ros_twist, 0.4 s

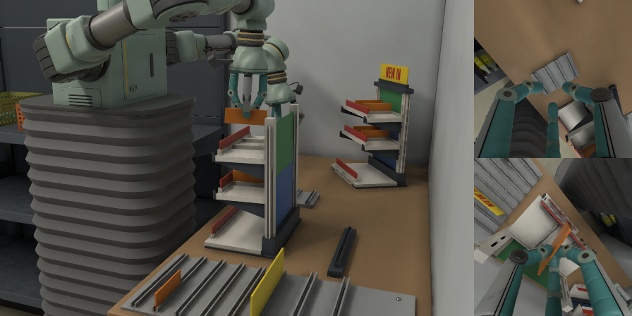R 405 -33 1076, -6 1 -100, -29 96 2, 0, tips 0 -9 146, 6 5 145, -5 5 146. L 404 319 959, 19 0 -98, 98 3 19, 36, tips 0 26 147, 23 -13 146, -23 -13 146. Base. Camera 784 -1091 1260, -34 90 -25, 93 36 0

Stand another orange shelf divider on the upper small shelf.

right_twist: {linear: {x: 0.027, y: 0.119, z: -0.056}, angular: {x: -0.04, y: 0.00, z: -0.50}}
right_gripper: {position: 0.022}
right_thumb: {thumb_x: 0.000, thumb_y: 0.000, thumb_z: 0.000}
right_index: {index_x: 0.000, index_y: 0.000, index_z: 0.000}
right_middle: {middle_x: 0.000, middle_y: 0.000, middle_z: 0.000}
left_twist: {linear: {x: 0.000, y: 0.000, z: 0.000}, angular: {x: 0.00, y: 0.00, z: 0.00}}
left_gripper: {position: 0.037}
left_thumb: {thumb_x: 0.000, thumb_y: 0.000, thumb_z: 0.000}
left_index: {index_x: 0.000, index_y: 0.000, index_z: 0.000}
left_middle: {middle_x: 0.000, middle_y: 0.000, middle_z: 0.000}
cmd_vel: {linear: {x: 0.000, y: 0.000}, angular: {z: 0.000}}
